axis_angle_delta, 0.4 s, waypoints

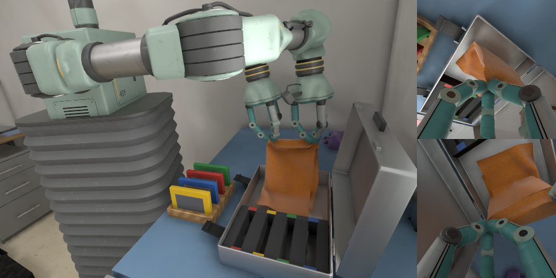R 607 -115 976, 8 -8 -99, -27 96 -10, 1, tips 0 -5 147, 6 4 146, -11 8 146. L 508 -84 974, 17 -10 -98, 66 75 4, 3, tips 0 11 146, 6 -4 147, -10 -3 147. Base. Camera 445 -681 1204, -16 92 -35, 99 12 -11

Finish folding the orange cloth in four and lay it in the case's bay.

right position: 0.6 3.6 -4.5; rotation: 0.77 0.64 -0.02 2.4; gripper: 0.0; thumb: 0.0 1.2 -0.7; index: -1.4 -0.9 -0.9; middle: 1.3 -0.9 -0.7
left position: 0.5 3.6 -4.5; rotation: 0.76 0.65 -0.01 2.8; gripper: 0.0; thumb: 0.0 -1.1 -0.6; index: -1.5 0.9 -1.1; middle: 1.6 0.7 -1.0
base: 0.0 0.0 0.0
